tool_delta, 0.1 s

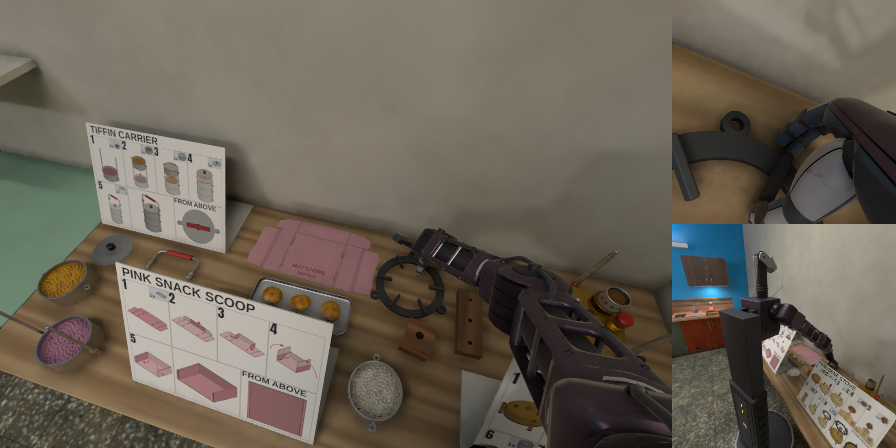R 244 745 443, -9 99 -10, 68 13 72, 51, tips 13 8 105, 20 73 105, 5 71 105, -8 34 55, -18 33 50. Base. Camera 761, 0 78 62, 100 0 0

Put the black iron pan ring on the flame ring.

R500499502501500500453t503535490i498479498m499482495r500500498l500500498 B500500500
